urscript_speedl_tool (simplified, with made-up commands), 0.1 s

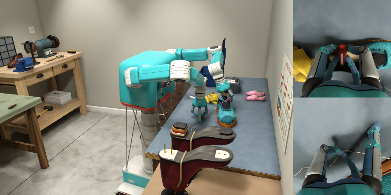R 274 662 1340, -2 100 0, 98 2 -18, 0, tips 0 -4 111, 84 0 118, 0 5 111, -82 0 119. L 456 583 1386, 38 92 -3, 47 -22 -85, 26, tips 0 21 123, 18 0 124, 0 -18 122, -19 0 122. Base. Camera 668, -2 36 93, 100 6 0

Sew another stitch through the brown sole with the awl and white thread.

right: speedl(in_tool([0.036, -0.027, 0.001, -0.07, -0.03, 0.09]), a=5)
right: rq_move(255)
right: set_thumb([0.000, 0.000, 0.000])
right: set_index([0.000, 0.000, 0.000])
right: set_middle([0.000, 0.000, 0.000])
right: set_ring([0.000, 0.000, 0.000])
left: speedl(in_tool([0.000, 0.000, 0.000, 0.00, 0.00, 0.00]), a=5)
left: rq_move(232)
left: set_thumb([0.000, 0.000, 0.000])
left: set_index([0.000, 0.000, 0.000])
left: set_middle([0.000, 0.000, 0.000])
left: set_ring([0.000, 0.000, 0.000])
set_base([0.000, 0.000, 0.00])
